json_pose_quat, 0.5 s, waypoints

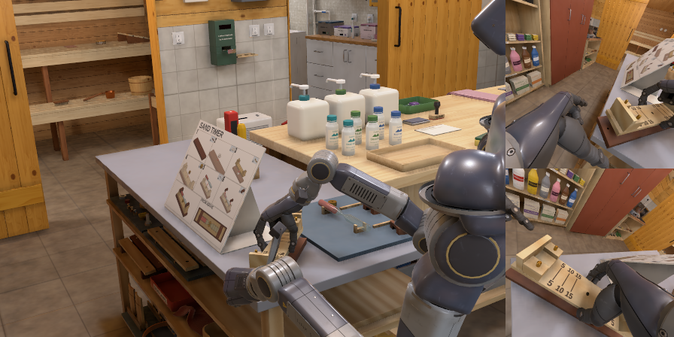R 596 -197 857, -1 0 -100, 98 20 -1, 53, tips 15 13 125, 24 81 126, 7 81 126, -10 43 56, -22 42 51. L 559 -12 848, 15 -75 -64, -98 -20 1, 72, tips 15 12 123, 15 -106 124, 6 -43 74, -10 -40 66, -21 -39 60. Base. Camera -52 979 1494, 49 -82 -31, -86 -50 -5
{"right": {"position": [0.596, -0.197, 0.857], "rotation": [0.002, -0.631, -0.775, 0.002], "gripper": 0.053, "thumb": [0.015, 0.013, 0.125], "index": [0.024, 0.081, 0.126], "middle": [0.007, 0.081, 0.126], "ring": [-0.010, 0.043, 0.056], "little": [-0.022, 0.042, 0.051]}, "left": {"position": [0.559, -0.012, 0.848], "rotation": [0.270, 0.703, -0.571, 0.327], "gripper": 0.072, "thumb": [0.015, 0.012, 0.123], "index": [0.015, -0.106, 0.124], "middle": [0.006, -0.043, 0.074], "ring": [-0.010, -0.040, 0.066], "little": [-0.021, -0.039, 0.060]}, "base": [0.000, 0.000, 0.000]}

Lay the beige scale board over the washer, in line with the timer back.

{"right": {"position": [0.596, -0.197, 0.838], "rotation": [-0.003, -0.632, -0.775, 0.000], "gripper": 0.038, "thumb": [0.016, 0.034, 0.122], "index": [0.023, 0.070, 0.125], "middle": [0.006, 0.069, 0.123], "little": [-0.021, 0.041, 0.051]}, "left": {"index": [0.015, -0.105, 0.124]}}
